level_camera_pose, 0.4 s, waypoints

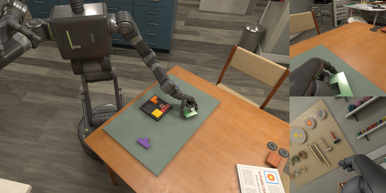R -392 355 542, 76 28 -59, -56 -18 -81, 96, tips 15 -12 123, 21 106 124, 4 106 125, -13 107 122, -28 104 102. L 274 966 740, 21 84 -50, -92 0 -40, 49, tips 15 -4 125, 15 -91 126, 6 -44 65, -10 -41 58, -21 -41 53. Base. Camera 1751, 0 74 67, 100 0 0
R402589386576528441444482419096t500500500i500500500m500500500r500500500l500500500 L569741435521584450408500460049t500500500i500500500m500500500r500500500l500500500 B500500500

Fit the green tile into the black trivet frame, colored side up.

L568742435504583445400499492035t501489501i501510501m500500498r499499499
